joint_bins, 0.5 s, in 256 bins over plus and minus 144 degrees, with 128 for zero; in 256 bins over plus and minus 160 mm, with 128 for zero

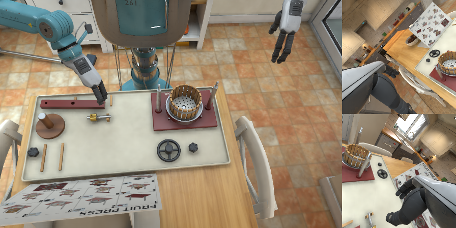R joints 89 54 -81 117 69 -63 34, 484 -162 201, 2 1 -100, 84 54 2, 50, tips 15 11 125, 21 75 126, 4 76 125. L joints 78 82 -42 115 88 -85 21, 424 390 329, 0 0 -100, -98 17 0, 96, tips 15 12 123, 21 -106 124, 4 -106 125. Torso joints 378. Base. Camera 932 -12 860, -47 10 -88, 10 99 6

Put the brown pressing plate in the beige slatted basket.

122 142 130 119 142 135 101 118 128 131 128 128 130 128 128 129 128 128 128 128 128 128 128 128 255 128 128 128 128 128 128 128 128 128 128 128 128 128
